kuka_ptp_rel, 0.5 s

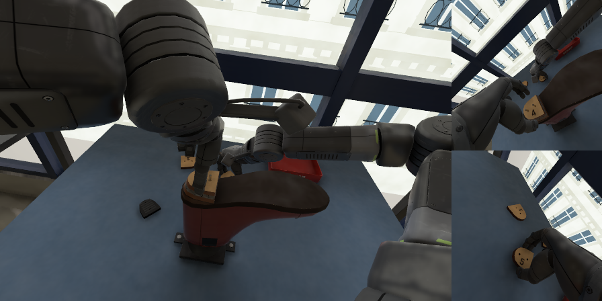R joints -40 105 35 115 61 -45 54, 499 -383 14, 0 0 -100, 100 -4 0, 44, tips 16 16 124, 24 74 125, 6 76 125, -10 42 56, -22 41 51. L joints 135 -3 -89 97 91 -66 64, 368 -202 235, 1 1 -100, -73 69 0, 59, tips 14 -10 125, 24 -83 125, 7 -83 126, -10 -40 66, -22 -39 60. Torso joints 170. Base. Camera 157 -58 483, 59 -52 -62, -59 -80 11

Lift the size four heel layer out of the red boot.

R: PTP_REL {A1 0.05, A2 -0.12, A3 -0.01, A4 0.06, A5 -0.03, A6 -0.03, A7 -0.05}
R: GRIP(62.4)
R: SET_thumb({thumb_x -0.2, thumb_y -8.9, thumb_z 0.3})
R: SET_index({index_x 0.2, index_y 10.9, index_z -0.1})
R: SET_middle({middle_x 0.0, middle_y 9.7, middle_z -0.3})
R: SET_ring({ring_x 0.5, ring_y -1.5, ring_z 6.4})
R: SET_little({little_x 0.2, little_y -1.5, little_z 5.7})
L: PTP_REL {A1 -0.79, A2 -0.05, A3 -0.87, A4 1.30, A5 -1.54, A6 0.86, A7 1.77}
L: GRIP(56.2)
L: SET_thumb({thumb_x 1.0, thumb_y -0.3, thumb_z -1.0})
L: SET_index({index_x 0.3, index_y 3.4, index_z 0.0})
L: SET_middle({middle_x 0.0, middle_y 2.4, middle_z -1.0})
